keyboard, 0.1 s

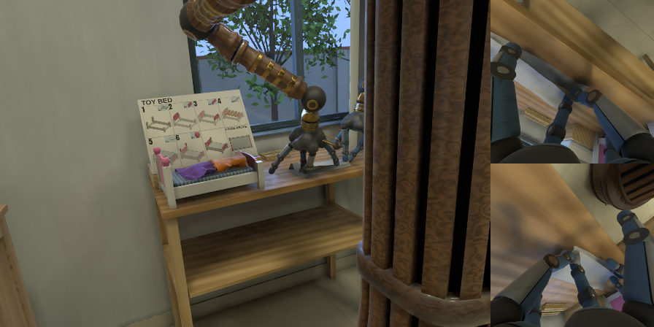R 378 352 1273, -32 94 -12, -88 -34 -32, 0, tips 0 -8 181, 116 0 177, -2 7 182, -115 0 177. L 190 352 1181, -6 91 41, 13 42 -90, 0, tips 0 9 181, 123 0 173, 0 -8 183, -123 0 174. Base. Camera 1144, -2 26 97, 100 8 0

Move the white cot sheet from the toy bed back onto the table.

R> d1 r1 w1 thumb 0 -6 3 index 7 0 -3 middle 0 7 4 ring -7 0 -4 L> d1 r1 s1 thumb 0 6 1 index 5 0 -3 middle 0 -7 3 ring -5 0 -3
